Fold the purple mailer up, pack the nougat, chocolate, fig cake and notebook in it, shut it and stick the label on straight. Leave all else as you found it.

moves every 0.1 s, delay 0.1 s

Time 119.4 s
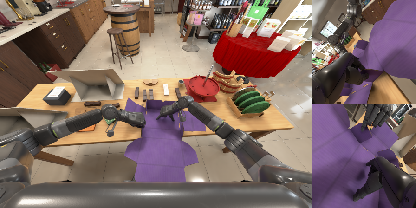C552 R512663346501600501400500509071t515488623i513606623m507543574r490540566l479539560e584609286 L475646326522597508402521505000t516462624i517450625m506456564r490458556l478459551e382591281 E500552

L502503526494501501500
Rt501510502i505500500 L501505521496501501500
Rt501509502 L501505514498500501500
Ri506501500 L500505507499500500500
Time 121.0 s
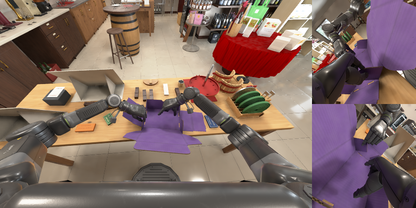C552 R516646349492600500400492500066t516492624i517604625m507543574r490540566l479539560e587604289 L475646334521598500402521505000t516459623i517448625m506455563r490457556l478458551e387592286 E500552

R542483498501505516500 L499507512498502501500
R551493493501509517500t500499500 L499508515498503501500
R555500490500511518500 L499510515498502501500
R553500491500511517500 L498511515497502501500
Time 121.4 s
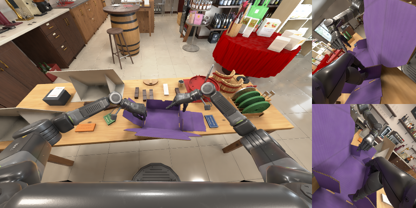C552 R530637349472596502404471504070t515488623i515603625m507543574r490540566l479539560e598603281 L475647338521598497403521507000t516459623i517448625m506455563r490457556l478458551e391593289 E500552

R539501493500508513500 L499512514496502501500
R525501495501505508500 L499513514496501501500
R510501498 L499514511497501501500
R503500499500501501500 L498514509498501501500t502469483i508537477
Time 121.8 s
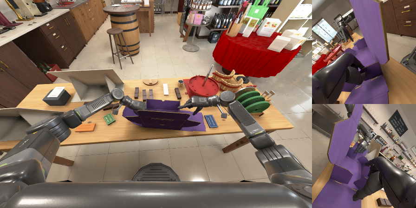C552 R546637346454589508412454514070t515488623i515603625m507543574r490540566l479539560e605605268 L475650343521597491403521508000t516459623i517448625m506455563r490457556l478458551e396594293 E500552

R499499500 L499513504
L498511501
Li508538475
L498508498500500501500
